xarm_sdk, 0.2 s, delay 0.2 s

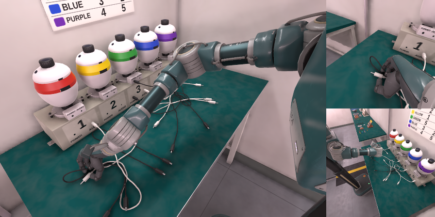R 590 123 9, 6 43 -90, 99 -15 0, 11, tips 17 28 106, 17 65 108, 6 44 74, -10 40 66, -22 39 60. Base. Camera 221 305 538, 34 -70 -62, -91 -41 -3
arm.set_servo_cartesian([590.3, 123.0, 8.9, -179.8, -25.6, 81.3])
arm.set_gripper_position(101)
arm.move_thumb(17.3, 28.1, 106.5)
arm.move_index(17.4, 65.4, 107.7)
arm.move_middle(6.2, 43.6, 74.2)
arm.move_ring(-9.9, 40.2, 66.1)
arm.move_little(-21.6, 39.3, 59.7)
base.move(0.0, 0.0, 0.0)

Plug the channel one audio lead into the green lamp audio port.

arm.set_servo_cartesian([590.1, 123.4, -2.4, -179.8, -25.7, 81.3])
arm.set_gripper_position(100)
arm.move_thumb(17.3, 28.6, 106.8)
arm.move_index(17.3, 65.3, 107.4)
arm.move_middle(6.0, 43.8, 74.9)
arm.move_ring(-9.9, 40.2, 66.2)
arm.move_little(-21.4, 39.3, 59.8)
base.move(-0.1, 0.1, 0.0)
